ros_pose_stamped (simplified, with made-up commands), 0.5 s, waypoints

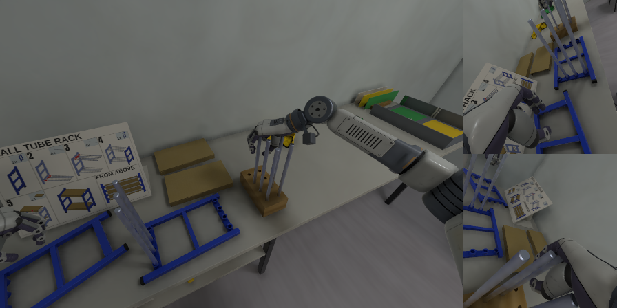R 612 -94 226, 11 20 -97, 26 94 22, 23, tips 15 28 125, 24 65 126, 7 66 126, -10 40 66, -21 39 60. L 308 455 205, 0 0 -100, -83 56 0, 30, tips 16 -24 124, 24 -70 126, 6 -70 125, -10 -40 66, -21 -39 60. Base. Camera 133 0 633, 75 0 -66, 0 -100 0
right_pose: {position: {x: 0.6123, y: -0.0943, z: 0.2256}, orientation: {x: 0.138, y: 0.984, z: 0.108, w: 0.041}}
right_gripper: {position: 0.0227}
right_thumb: {thumb_x: 0.0150, thumb_y: 0.0280, thumb_z: 0.1248}
right_index: {index_x: 0.0241, index_y: 0.0655, index_z: 0.1257}
right_middle: {middle_x: 0.0067, middle_y: 0.0659, middle_z: 0.1255}
right_ring: {ring_x: -0.0099, ring_y: 0.0399, ring_z: 0.0658}
right_little: {little_x: -0.0214, little_y: 0.0390, little_z: 0.0598}
left_pose: {position: {x: 0.3082, y: 0.4551, z: 0.2055}, orientation: {x: 0.470, y: -0.882, z: -0.001, w: 0.001}}
left_gripper: {position: 0.0303}
left_thumb: {thumb_x: 0.0156, thumb_y: -0.0244, thumb_z: 0.1241}
left_index: {index_x: 0.0236, index_y: -0.0696, index_z: 0.1256}
left_middle: {middle_x: 0.0062, middle_y: -0.0697, middle_z: 0.1250}
left_ring: {ring_x: -0.0100, ring_y: -0.0402, ring_z: 0.0659}
left_little: {little_x: -0.0214, little_y: -0.0393, little_z: 0.0597}
base: {forward: 0.0000, left: 0.0000, turn_left: 0.000}

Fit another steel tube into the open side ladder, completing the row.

right_pose: {position: {x: 0.6125, y: -0.0947, z: 0.2230}, orientation: {x: 0.138, y: 0.984, z: 0.107, w: 0.040}}
right_gripper: {position: 0.0019}
right_thumb: {thumb_x: 0.0151, thumb_y: 0.0389, thumb_z: 0.1248}
right_index: {index_x: 0.0241, index_y: 0.0533, index_z: 0.1258}
right_middle: {middle_x: 0.0068, middle_y: 0.0570, middle_z: 0.1257}
right_ring: {ring_x: -0.0100, ring_y: 0.0399, ring_z: 0.0659}
right_little: {little_x: -0.0210, little_y: 0.0390, little_z: 0.0595}
left_pose: {position: {x: 0.3087, y: 0.4550, z: 0.2054}, orientation: {x: 0.470, y: -0.882, z: -0.001, w: 0.001}}
left_thumb: {thumb_x: 0.0155, thumb_y: -0.0245, thumb_z: 0.1241}
left_middle: {middle_x: 0.0062, middle_y: -0.0702, middle_z: 0.1249}
left_little: {little_x: -0.0212, little_y: -0.0393, little_z: 0.0598}
